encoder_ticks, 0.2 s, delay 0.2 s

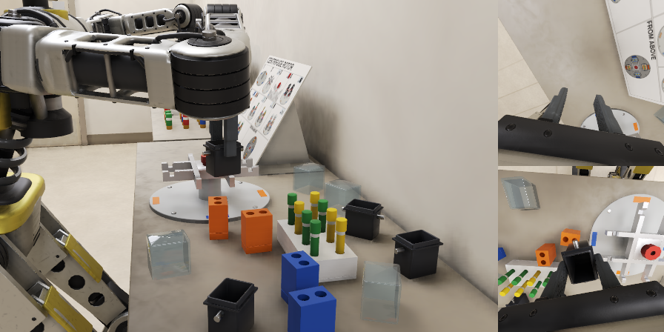R joints 85 38 -76 122 -87 102 66, 347 -114 156, -1 -1 -100, -29 96 0, 45. L joints 112 82 -101 125 -81 97 -82, 329 333 171, 0 0 -100, 82 -57 0, 46. Torso joints 331. Base. Camera 225 -960 367, 19 94 -28, 98 -20 0
3012,2481,1185,3432,1053,3207,2802,45,3320,2983,896,3471,1121,3149,1116,46,331,0,0,2048

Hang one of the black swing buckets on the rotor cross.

3002,2327,1149,3377,1009,3183,3083,35,3320,2983,896,3471,1122,3149,1116,46,331,0,0,2048
